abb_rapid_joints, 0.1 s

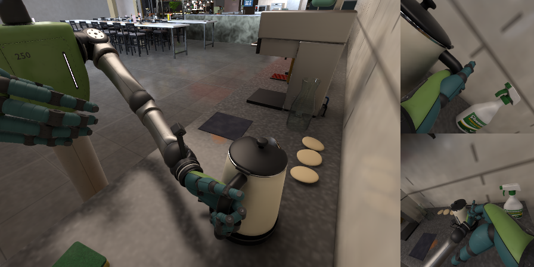R joints 58 43 -22 103 81 -74 64, 579 -161 357, -1 85 -52, 100 -2 -6, 96, tips 15 -12 123, 21 106 124, 4 106 125, -13 107 122, -28 104 102. L joints 57 -8 -40 38 -6 0 123, 812 -130 163, 39 -92 -2, -92 -39 -2, 0, tips 71 -92 80, 22 -64 91, 5 -53 80, -12 -51 79, -31 -63 87. Camera 888 -272 470, -44 70 -56, 85 53 -1
T_ROB_R: MoveAbsJ [58.1,43.2,-21.9,103.2,81.2,-73.9,64.5], vmax, fine, tool0;
T_ROB_R: g_MoveTo 96.0;
T_ROB_R: Set_thumb [14.9,-12.0,123.1];
T_ROB_R: Set_index [21.1,105.6,124.2];
T_ROB_R: Set_middle [3.9,106.3,125.3];
T_ROB_R: Set_ring [-12.6,106.7,121.6];
T_ROB_R: Set_little [-28.1,104.4,102.2];
T_ROB_L: MoveAbsJ [57.3,-7.8,-40.2,38.1,-6.1,-0.4,123.4], vmax, fine, tool0;
T_ROB_L: g_MoveTo 0.0;
T_ROB_L: Set_thumb [70.5,-91.8,80.1];
T_ROB_L: Set_index [22.4,-63.6,91.1];
T_ROB_L: Set_middle [5.2,-53.0,80.1];
T_ROB_L: Set_ring [-12.0,-51.2,79.1];
T_ROB_L: Set_little [-30.8,-63.0,87.3];

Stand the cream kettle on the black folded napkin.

T_ROB_R: MoveAbsJ [58.0,43.3,-21.8,103.4,81.2,-73.9,64.6], vmax, fine, tool0;
T_ROB_L: MoveAbsJ [57.9,-7.6,-40.6,39.1,-7.0,-0.9,122.6], vmax, fine, tool0;
T_ROB_L: Set_thumb [63.8,-95.6,80.0];
T_ROB_L: Set_index [22.5,-61.0,88.8];
T_ROB_L: Set_middle [5.2,-52.0,77.1];
T_ROB_L: Set_ring [-12.0,-50.2,76.1];
T_ROB_L: Set_little [-30.5,-62.0,85.7];
